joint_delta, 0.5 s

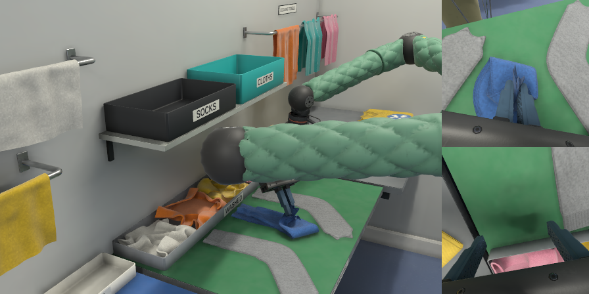R joints 97 57 -110 115 82 -72 60, 709 -285 102, 9 0 -100, 0 100 0, 90. L joints 85 23 -106 100 111 -103 43, 599 30 58, -55 37 -75, 58 82 -2, 7. Torso joints 652. Base. Camera 206 1148 684, 46 -82 -34, -88 -48 -1

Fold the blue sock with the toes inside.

R501500500501500499501500 L519453428435576493481498 T499 B500500500
